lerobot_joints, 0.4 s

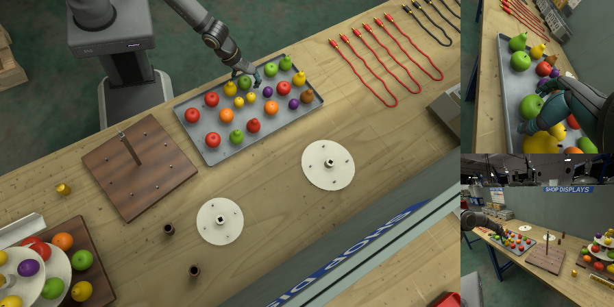R joints -44 46 10 83 0 16 -11, 400 469 39, 0 0 -100, 50 87 0, 66, tips 13 0 104, 18 79 105, 3 79 105. Torso joints 532. Base. Camera 995 228 909, -36 14 -92, 22 97 6
{"j1.pos": -44.1, "j2.pos": 45.8, "j3.pos": 9.7, "j4.pos": 82.7, "j5.pos": -0.2, "j6.pos": 15.7, "j7.pos": -11.2, "grip.pos": 82, "thumb_x.pos": 12.7, "thumb_y.pos": -0.2, "thumb_z.pos": 104.4, "index_x.pos": 17.8, "index_y.pos": 78.8, "index_z.pos": 105.0, "middle_x.pos": 3.4, "middle_y.pos": 78.7, "middle_z.pos": 105.3, "t1.pos": 531.9, "forward.pos": 0.0, "left.pos": 0.0, "turn_left.pos": 0.0}

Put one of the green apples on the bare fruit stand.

{"j1.pos": -44.2, "j2.pos": 46.0, "j3.pos": 9.7, "j4.pos": 82.9, "j5.pos": -0.2, "j6.pos": 15.3, "j7.pos": -11.2, "grip.pos": 65, "thumb_x.pos": 12.7, "thumb_y.pos": 8.8, "thumb_z.pos": 104.4, "index_x.pos": 17.8, "index_y.pos": 68.8, "index_z.pos": 105.0, "middle_x.pos": 3.4, "middle_y.pos": 70.7, "middle_z.pos": 105.3, "t1.pos": 531.9, "forward.pos": 0.0, "left.pos": 0.0, "turn_left.pos": 0.0}
